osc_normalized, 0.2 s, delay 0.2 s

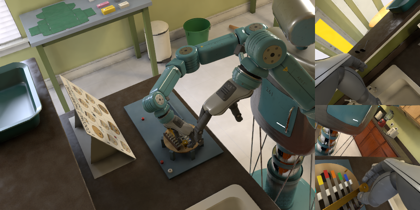R 510 -78 113, 0 1 -100, -56 83 1, 26, tips 15 26 124, 23 68 126, 7 68 125. L 564 240 525, 0 0 -100, -100 0 0, 96, tips 15 12 123, 21 -106 124, 4 -106 125. Base. Camera 876 701 1137, -25 -69 -68, -89 44 -13

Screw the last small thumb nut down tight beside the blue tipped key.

[-0.002, 0.000, 0.001, 0.002, 0.004, 0.264, 0.74, 0.001, 0.001, 0.001, 0.000, -0.026, 0.000, 0.000, -0.026, 0.000, 0.000, 0.000, 0.000, 0.000, 0.000, 0.000, -1.00, 0.000, 0.000, 0.000, 0.000, 0.000, 0.000, 0.000, 0.000, 0.000, 0.000, 0.000, 0.000]
